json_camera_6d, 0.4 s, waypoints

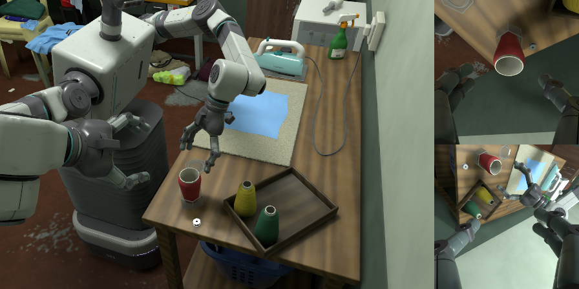R -144 14 617, 46 7 88, -11 -99 13, 74, tips 0 -46 146, 12 45 147, -12 45 147. L -56 32 897, -34 84 43, 58 55 -61, 89, tips 0 54 146, 12 -52 147, -12 -52 147. Camera 800, 0 -74 -67
{"right": {"position": [-0.144, 0.014, 0.617], "rotation": [-0.881, 0.155, 0.446, -0.106, -0.985, 0.135], "gripper": 0.074, "thumb": [0.000, -0.046, 0.146], "index": [0.012, 0.045, 0.147], "middle": [-0.012, 0.045, 0.147]}, "left": {"position": [-0.056, 0.032, 0.897], "rotation": [0.742, -0.037, 0.669, 0.576, 0.546, -0.609], "gripper": 0.089, "thumb": [0.000, 0.054, 0.146], "index": [0.012, -0.052, 0.147], "middle": [-0.012, -0.052, 0.147]}}

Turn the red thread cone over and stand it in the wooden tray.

{"right": {"position": [-0.145, 0.014, 0.617], "rotation": [-0.880, 0.158, 0.448, -0.108, -0.985, 0.135], "gripper": 0.074, "thumb": [0.000, -0.046, 0.146], "index": [0.012, 0.045, 0.147], "middle": [-0.012, 0.045, 0.147]}, "left": {"position": [-0.057, 0.040, 0.896], "rotation": [0.721, -0.043, 0.692, 0.601, 0.536, -0.593], "gripper": 0.089, "thumb": [0.000, 0.054, 0.146], "index": [0.012, -0.053, 0.147], "middle": [-0.012, -0.053, 0.147]}}
